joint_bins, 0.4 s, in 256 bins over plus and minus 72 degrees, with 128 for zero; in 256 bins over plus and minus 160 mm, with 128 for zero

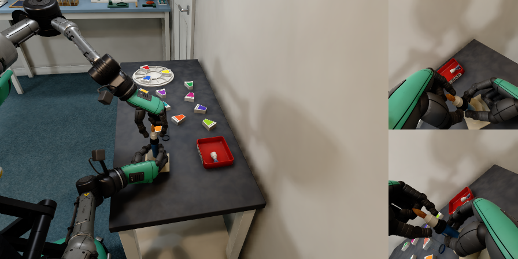R joints 88 15 -119 107 -25 -66 -157, 480 163 880, 33 93 -14, 94 -34 -5, 16, tips 15 30 124, 23 60 126, 5 62 126, -10 43 55, -22 42 51. L joints 127 68 -120 130 60 -56 69, 481 174 930, 3 -9 -100, -99 11 -4, 17, tips 15 -24 124, 15 -69 126, 6 -43 74, -10 -40 66, -22 -39 59. Torso joints 209. Camera 485 -375 1409, 16 75 -65, 98 -17 4

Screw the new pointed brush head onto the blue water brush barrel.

128 128 128 128 128 128 128 3 128 128 128 128 128 128 128 128 128 128 128 128 128 128 128 120 93 137 120 134 66 222 45 128 128 128 128 128 128 128 128 128 128 128 128 128 128 128 129
